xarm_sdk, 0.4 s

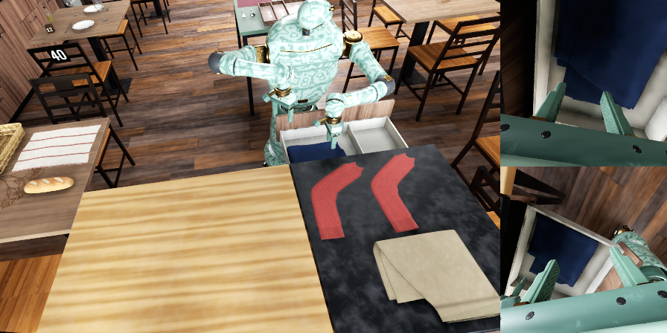R 508 -173 918, 1 0 -100, -77 -64 0, 76. L 575 43 778, 10 1 -100, -100 -1 -10, 52. Base. Camera 1580 -350 1780, -68 0 -74, 10 99 -9
right.set_servo_cartesian([507.9, -173.2, 917.9, -179.9, -0.4, -50.0])
right.set_gripper_position(585)
left.set_servo_cartesian([574.9, 43.5, 778.4, -174.3, 0.4, -89.6])
left.set_gripper_position(404)
base.move(0.0, 0.0, 0.0)

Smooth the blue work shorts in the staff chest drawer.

right.set_servo_cartesian([508.0, -173.3, 917.8, -179.9, -0.4, -50.0])
left.set_servo_cartesian([606.1, 17.6, 722.4, -168.4, 0.5, -89.6])
left.set_gripper_position(311)
